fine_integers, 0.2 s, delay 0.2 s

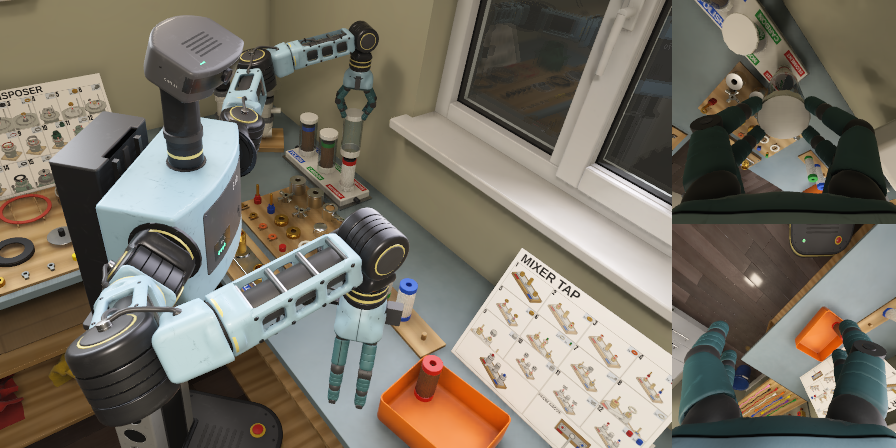R 401 -266 402, 0 0 -100, 0 100 0, 112, tips 19 -66 131, 19 66 131, -19 66 131, -19 -66 131. L 272 683 298, 0 0 -100, 100 8 0, 41, tips 19 28 130, 19 -29 131, -19 -29 131, -19 28 130. Base. Camera 412 -782 1061, -9 77 -63, 98 17 8
40078,-26564,40194,-8,-31396,1,11170,1858,-6584,13116,1857,6568,13122,-1857,6568,13122,-1857,-6568,13122,27156,68258,29829,-21313,-23078,41,4118,1927,2803,13010,1857,-2936,13054,-1857,-2902,13054,-1857,2827,13040,0,0,0

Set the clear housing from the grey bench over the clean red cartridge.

40075,-26561,40192,-7,-31393,8,11170,1858,-6583,13117,1857,6567,13123,-1857,6567,13123,-1857,-6567,13123,27215,68348,21360,-21323,-23083,33,2621,1865,709,12340,1957,464,11654,-1757,498,11655,-1757,-471,11739,-4,-4,0
